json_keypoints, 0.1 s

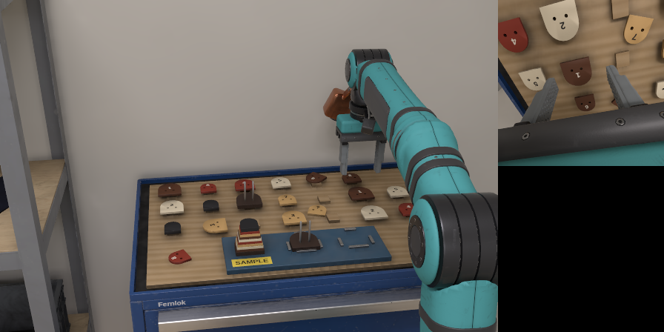R 696 214 98, 0 1 -100, -39 92 1, 66. Base. Camera -551 118 705, 86 24 -44, 27 -96 -1
{"arm": {"points": [696.8, 213.1, 218.0, 713.0, 174.6, 97.6, 679.7, 253.6, 98.4]}, "base": [0.0, 0.0, 0.000]}

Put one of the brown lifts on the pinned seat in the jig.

{"arm": {"points": [711.6, 207.7, 189.5, 728.5, 168.6, 69.4, 695.3, 247.6, 69.6]}, "base": [0.0, 0.1, 0.000]}
